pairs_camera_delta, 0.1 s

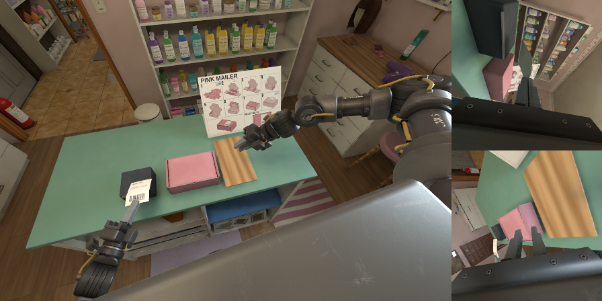R 54 -14 716, -68 36 64, 73 40 55, 20. L -302 180 591, 16 -76 63, -2 -64 -77, 0. Base. Camera 732, 0 -59 -81

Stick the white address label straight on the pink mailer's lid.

R: position x=+0 y=-1 z=+2 rotation rx=-0.1 ry=+0.0 rz=+0.0 | L: position x=+20 y=-44 z=+30 rotation rx=-1.6 ry=+0.5 rz=-0.1 grip=+1 | base forward=+0 left=+0 turn_left=+0.0
